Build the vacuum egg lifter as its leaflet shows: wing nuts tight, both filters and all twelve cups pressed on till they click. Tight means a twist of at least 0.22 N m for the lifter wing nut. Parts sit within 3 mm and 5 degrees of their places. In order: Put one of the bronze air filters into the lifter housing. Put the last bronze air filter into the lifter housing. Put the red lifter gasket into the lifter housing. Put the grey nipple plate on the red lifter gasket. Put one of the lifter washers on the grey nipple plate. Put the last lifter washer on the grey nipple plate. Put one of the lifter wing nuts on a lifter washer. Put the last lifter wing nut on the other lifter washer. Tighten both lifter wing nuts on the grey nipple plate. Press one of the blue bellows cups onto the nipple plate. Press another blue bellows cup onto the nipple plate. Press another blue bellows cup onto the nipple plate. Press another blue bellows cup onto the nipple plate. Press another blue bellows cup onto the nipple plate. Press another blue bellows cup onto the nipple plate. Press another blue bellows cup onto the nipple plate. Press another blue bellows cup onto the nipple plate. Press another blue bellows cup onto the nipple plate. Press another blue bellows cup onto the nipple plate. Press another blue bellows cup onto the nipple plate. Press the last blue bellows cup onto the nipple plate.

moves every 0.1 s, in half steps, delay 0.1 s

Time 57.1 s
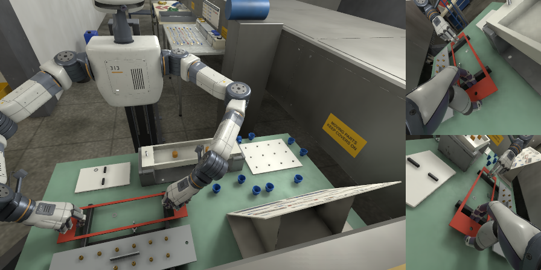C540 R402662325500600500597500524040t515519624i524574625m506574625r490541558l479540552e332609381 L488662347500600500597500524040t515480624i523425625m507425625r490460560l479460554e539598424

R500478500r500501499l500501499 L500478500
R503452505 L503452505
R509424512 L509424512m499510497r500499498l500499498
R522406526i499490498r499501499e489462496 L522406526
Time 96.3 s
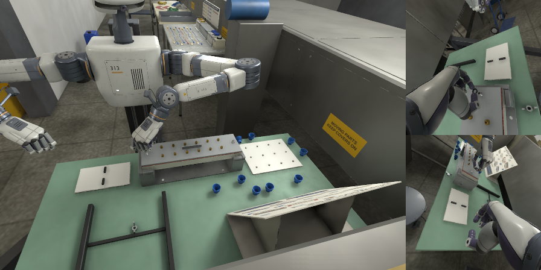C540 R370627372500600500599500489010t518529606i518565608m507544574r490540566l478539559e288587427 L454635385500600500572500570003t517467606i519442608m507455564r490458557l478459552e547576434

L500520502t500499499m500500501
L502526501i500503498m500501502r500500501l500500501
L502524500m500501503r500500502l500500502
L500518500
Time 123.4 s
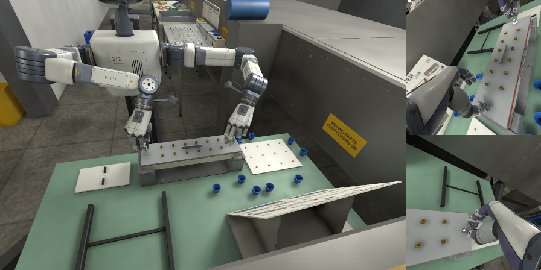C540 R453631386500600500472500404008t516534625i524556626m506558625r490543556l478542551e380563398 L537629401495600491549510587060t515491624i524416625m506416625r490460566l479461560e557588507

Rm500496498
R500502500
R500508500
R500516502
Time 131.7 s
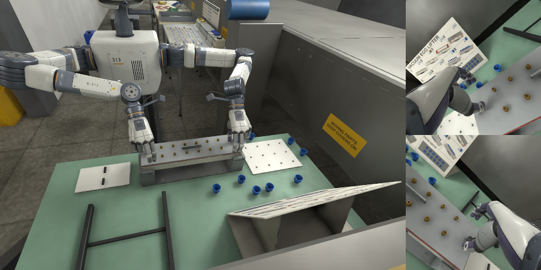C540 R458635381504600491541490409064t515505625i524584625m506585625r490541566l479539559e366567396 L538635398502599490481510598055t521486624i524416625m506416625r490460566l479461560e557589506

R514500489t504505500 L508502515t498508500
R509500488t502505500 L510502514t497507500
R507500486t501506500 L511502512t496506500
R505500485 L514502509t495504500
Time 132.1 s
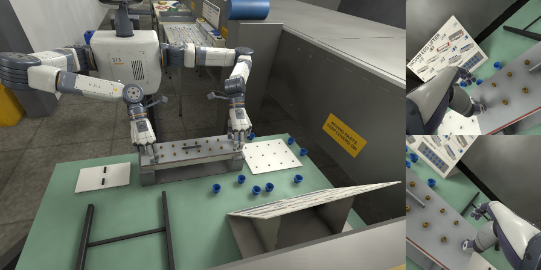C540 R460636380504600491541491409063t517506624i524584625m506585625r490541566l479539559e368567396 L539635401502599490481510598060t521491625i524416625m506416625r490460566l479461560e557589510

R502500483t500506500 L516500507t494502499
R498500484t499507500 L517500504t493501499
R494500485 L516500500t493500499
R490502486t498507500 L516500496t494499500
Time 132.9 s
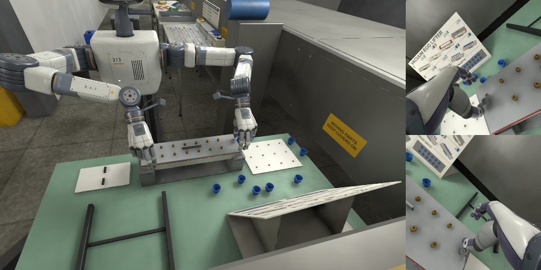C540 R459635375504600491540490409057t518512625i524584625m506585625r490541566l479539559e366568395 L545635401502599490481510598064t514495624i524416625m506416625r490460566l479461560e557589511

Rt494500500 L504500491t498494500
Rt493499499 Lt499494500
hold
Rt493498499 Lt501494500
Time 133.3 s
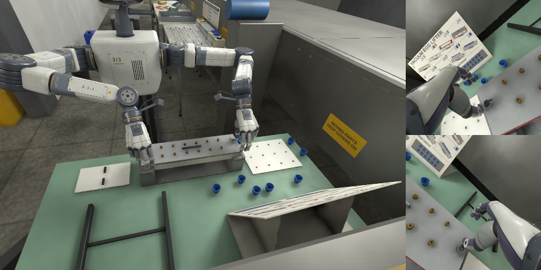C540 R457635374504600491540490409057t517513624i524584625m506585625r490541566l479539559e364568395 L546635400502600490481510598062t512493624i524416625m506416625r490460566l479461560e557589510

Rt493498500
R494502499t493498500 L499500496t502494500
R488502501t494498500 L500500492t502495501
R482502502t494497499 L499500486
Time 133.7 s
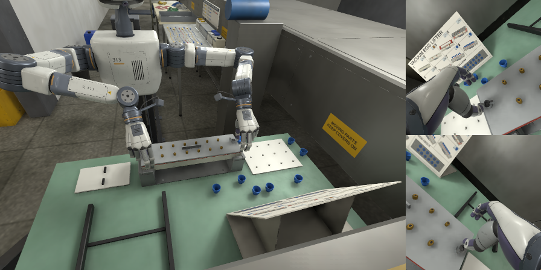C540 R457635374504600491540490409057t515512625i524584625m506585625r490541566l479539559e364568395 L546636400502599490481510598060t513491624i524416625m506416625r490460566l479461560e557589510

R481502505e484490502 L496500484
R481502509t493494499 L494500483t502495500
R484504512t494493500 L492500485
R489504515t496492500 L489500486
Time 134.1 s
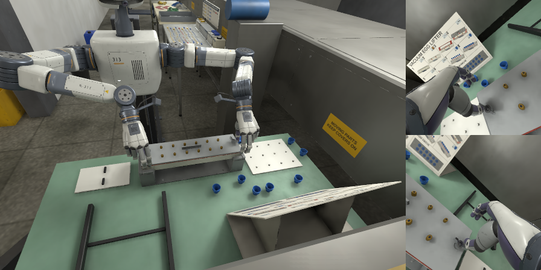C540 R455635375504599491540490409056t513513624i524584625m506585625r490541566l479539559e362567395 L546635397502600490481510598060t514491625i524416625m506416625r490460566l479461560e557589507

R493504516t499492500 L487500489t503496500
R496502517t501494500 L486500491
R500502516t503495500 L483500496e501494494
R504500518t505496500 L481500498t504498500
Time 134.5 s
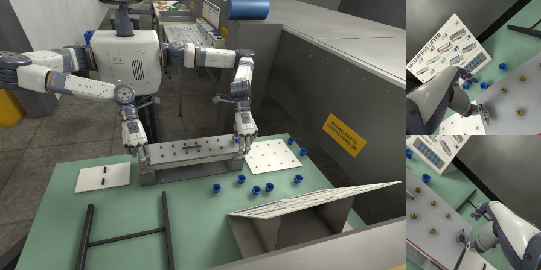C540 R453636378504600491540490409061t509508624i524584625m506585625r490541566l479539559e361567395 L544636395502600490481510598058t513489625i524416625m506416625r490460566l479461560e557590505

R508500517t505497500 L480500501
R510500514t506498500 L481500505t505500499
R511500510 L481500507t506501500
R512500507t506499500 L484500510
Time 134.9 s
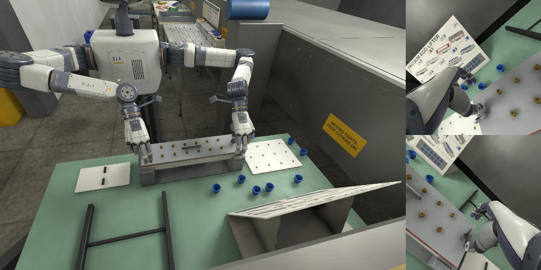C540 R455636381504600491541490409063t512506624i524584625m506585625r490541566l479539559e363567395 L541636395502599490481510598056t513487624i524416625m506416625r490460566l479461560e557589504

R514500505t505500500 L486500511t507503500
R515500503t505501500 L487502515t507505500
R516500498t505503500 L492502516t507507500
R516500496t504504501 L498504519t504508500
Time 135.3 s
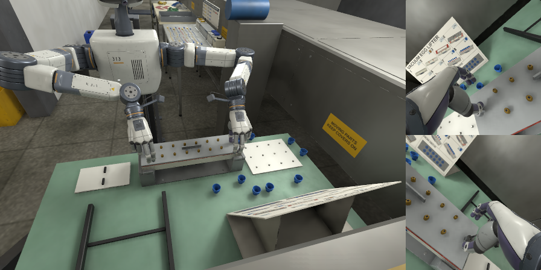C540 R457636381504600491541491409064t515505624i524584625m506585625r490541566l479539559e365567395 L539635397502599490482510598055t518486624i524416625m506416625r490460566l479461560e557589506

R515500492t504504501 L504504518t501508500
R514500490t503505501 L506502517t499507500
R511500487 L508502515t497506500
R507500486t502506500 L511502512t496505500
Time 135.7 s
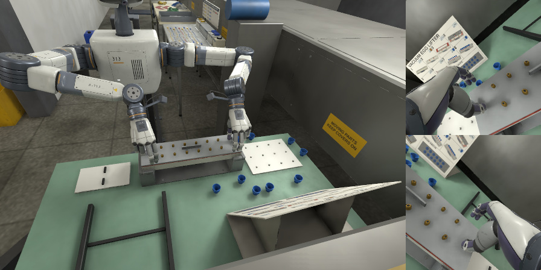C540 R460636380504600491541491409063t517506625i524584625m506585625r490541566l479539559e368568395 L539635400502599490481510598060t521491624i524416625m506416625r490460566l479461560e557588509

R505500485t501506500 L514502509t495503500
R502500483 L516500507t494502500
R500500482t499506500 L517500504t493501500
R496500482t499506500 L516500500t493500500
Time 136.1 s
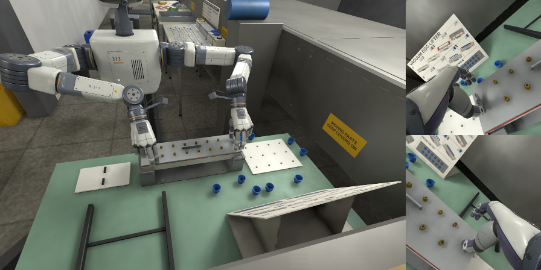C540 R461636377504600491541490409062t518507625i524584625m506585625r490541566l479539559e368568395 L541636402502599490481510598063t518494624i524416625m506416625r490460566l479461560e557588511

R492500485t498506499 L516500498t494499500
R489500488t497506499 L515500494t495498500
R485500489 L514500490t496497500
R484502492t495503500e484494502 L511502487t497496500
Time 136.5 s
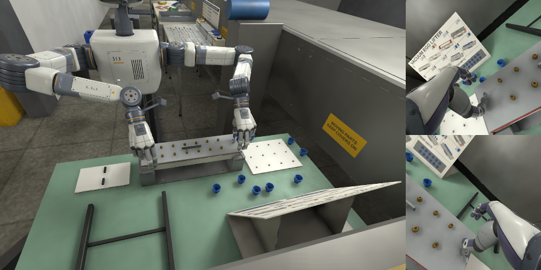C540 R460636375504600491541490409058t519511624i524584625m506585625r490541566l479539559e367569395 L544636402502599490481510598064t515495624i524416625m506416625r490460566l479461560e557588512

R482502494 L509502486t497495500
R483502498t494500500 L507500486t498494500
R482502500t493499500 L502500483
R482502502 L498500484t500494500
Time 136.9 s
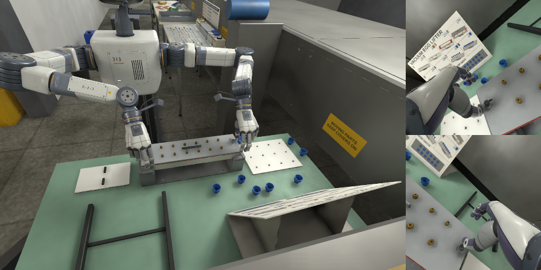C540 R457636374504600491540490409056t518513624i524584625m506585625r490541566l479539559e364568395 L546636400502600490481510598063t513494624i524416625m506416625r490460566l479461560e557589510

R483502506t492497500 L496500482t501494500
R484504510 L494500485
R487504513t492494499 L490500486t502494500
R489504515t493492499 L487498487t503494500
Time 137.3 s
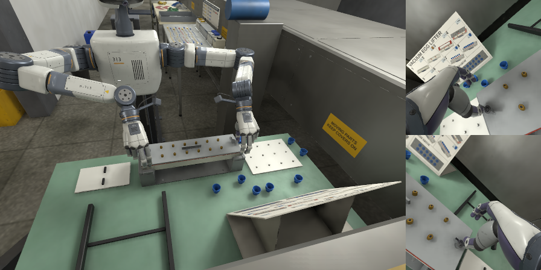C540 R455635376504600491540490409053t515516624i524584625m506585625r490541566l479539559e362568395 L546636396502600490481510598061t512492624i524416625m506416625r490460566l479461560e557589507

R492504516t495490499 L485498489
R496504519t498490500 L484498493t504494500
R502502518t501491500 L483500498t505495501
R506502517t503494500 L482500500t505497501
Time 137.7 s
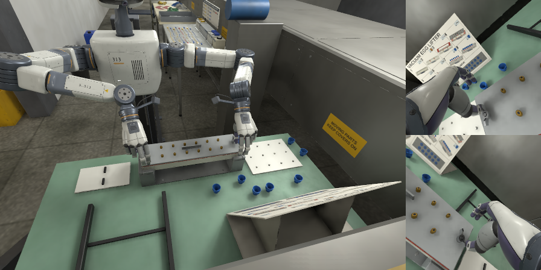C540 R453636378504600491540490409060t508509624i524584625m506585625r490541566l479539559e361568395 L544636395502600490481510598058t512488624i524416625m506416625r490460566l479461560e557590505

R508500515t505496500 L480500503t505498501
R511500512t506498501 L481500505t506499500
R512500509t507500501 L481500509t507500500
R514500507t507501501 L484502510t507502500
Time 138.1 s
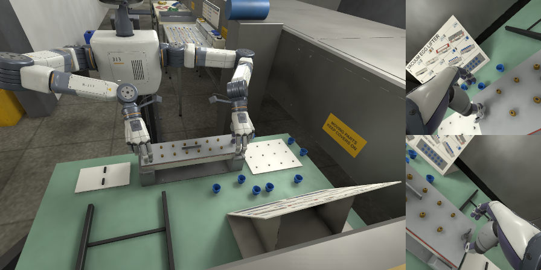C540 R455636381504600491541490409065t511505624i524584625m506585625r490541566l479539559e363568395 L541636395502599490481510598055t512486625i524416625m506416625r490460566l479461560e557590504

R515500505t506502500 L487502513t507504500
R515500501t506502500e517494502 L489502513t508505500
Rt505503500 Lt507507500
Rt505504500 L497502507t504508500
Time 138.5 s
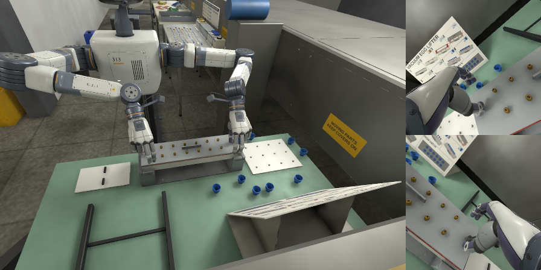C540 R458636381504600491541491409064t515506624i524584625m506585625r490541566l479539559e366568395 L539636397502599490482510598054t519485624i524416625m506416625r490460566l479461560e557590506

Lt501508500
Rt503505501 Lt499508500
Lt497507500
R503500497t501505501 L501502504t496506500
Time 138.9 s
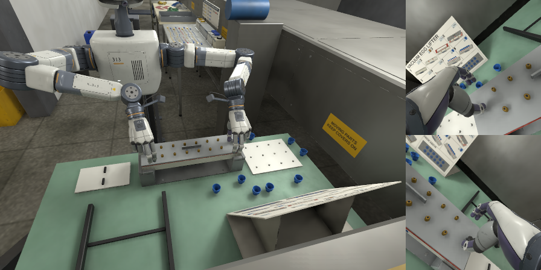C540 R458636381504600491541490409062t517507625i524584625m506585625r490541566l479539559e366567396 L539636398502600490481510598060t520490625i524416625m506416625r490460566l479461560e557590506

R509500496 L502502510t496505500
R513500493 L503502514t496504499
R512500491 L506500515
R512500489t501505499 L508500515t496503499
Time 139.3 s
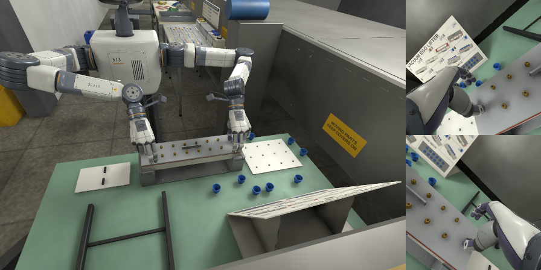C540 R459636381504600491541490409061t516508625i524584625m506585625r490541566l479539559e367567396 L539636399502600490481510598062t517492624i524416625m506416625r490460566l479461560e557589508

R509500486t500505499 L511500514t496502500
R507502484 L512502509t496501500
R502502483t500505500 L516500507t496500500
R500500484t499505500 L517500504
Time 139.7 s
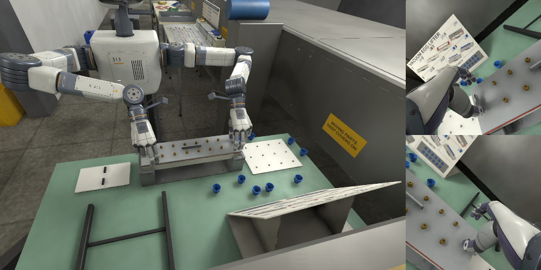C540 R461636378504600491541490409061t517508624i524584625m506585625r490541566l479539559e368568395 L541636402502599490481510598062t516493624i524416625m506416625r490460566l479461560e557589511

R496500484 L517500502t496499500
R492500485t498505500 L516502498
R489502486 L515502494t496498500
R487502487t497505500 L514500490
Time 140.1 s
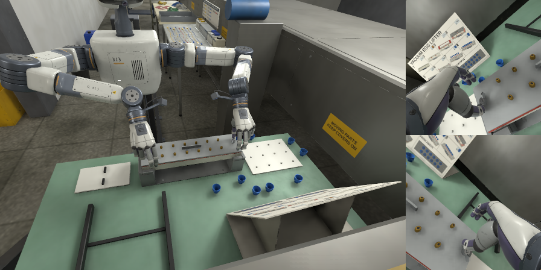C540 R460636376504600491541490409059t517510624i524584625m506585625r490541566l479539559e368568395 L544636402502599490481510598063t515494624i524416625m506416625r490460566l479461560e557589512

R485502489t497504500 L512500489t496497500
R484500493t496502499 L509500488t497496500
R483500496 L507500486t497495500
R481502498t495500499 L504500483t498495500
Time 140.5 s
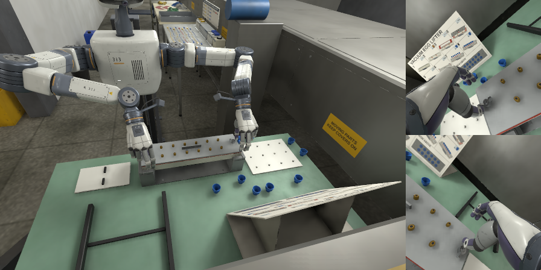C540 R458636374504600491540490409057t518513624i524584625m506585625r490541566l479539559e365569395 L546636401502600490481510598063t513494624i524416625m506416625r490460566l479461560e557589511

R480502503t494498500 L500500482t499494500e502496483
R481502505 L498502482t500494500e502496483
R483502508t493496500 L494500485t501494500e501498485
R484504512t492494500 L490500486t502494500e501502485
